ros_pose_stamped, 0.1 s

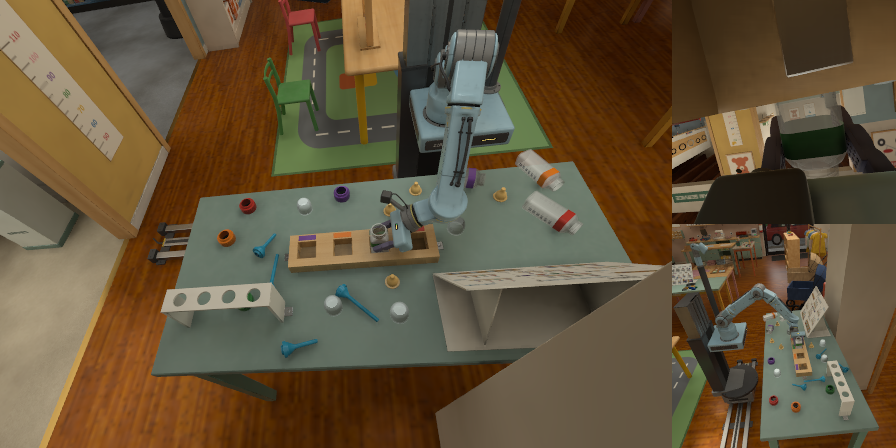R 616 -302 63, 0 -86 -51, 100 -1 0, 47. Base. Camera 1085 -319 806, -56 -10 -82, 1 99 -13
pose: {position: {x: 0.6159, y: -0.3020, z: 0.0633}, orientation: {x: 0.617, y: 0.611, z: -0.351, w: 0.351}}
gripper: {position: 0.0467}
base: {forward: 0.0000, left: 0.0000, turn_left: 0.000}

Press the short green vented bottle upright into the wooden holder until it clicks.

pose: {position: {x: 0.6158, y: -0.3021, z: 0.0624}, orientation: {x: 0.619, y: 0.610, z: -0.348, w: 0.353}}
gripper: {position: 0.0569}
base: {forward: 0.0000, left: -0.0003, turn_left: 0.000}
